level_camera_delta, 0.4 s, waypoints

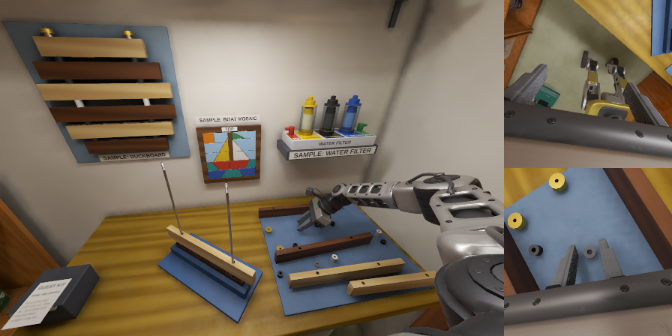R 198 541 511, -59 80 10, 16 0 99, 31. L -340 134 38, 0 100 0, 85 0 53, 110. Base. Head -32 29. Camera 579, 0 48 88, 100 0 0

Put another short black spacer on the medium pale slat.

R500514500500500500500 L499500500 B500500500 E499502
